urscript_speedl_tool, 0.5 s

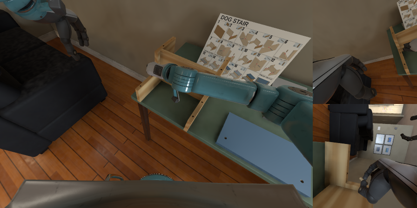R 8 392 453, 14 59 79, -95 -14 27, 0, tips 18 37 106, 20 54 108, 6 45 63. L -238 231 365, 0 100 -1, -1 -1 -100, 59, tips 16 -9 124, 21 -83 125, 4 -83 125. Base. Camera 1369, 0 83 56, 100 0 0

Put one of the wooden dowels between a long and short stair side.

speedl(in_tool([-0.020, 0.043, 0.024, -0.17, -0.52, -0.15]), a=5) # right
rq_move(253) # right
set_thumb([0.000, 0.000, 0.000]) # right
set_index([0.000, 0.000, 0.000]) # right
set_middle([0.000, 0.000, 0.000]) # right
speedl(in_tool([0.000, 0.000, 0.000, 0.00, 0.00, 0.00]), a=5) # left
rq_move(99) # left
set_thumb([0.000, 0.000, 0.000]) # left
set_index([0.000, 0.000, 0.000]) # left
set_middle([0.000, 0.000, 0.000]) # left
set_base([0.000, 0.000, 0.000])
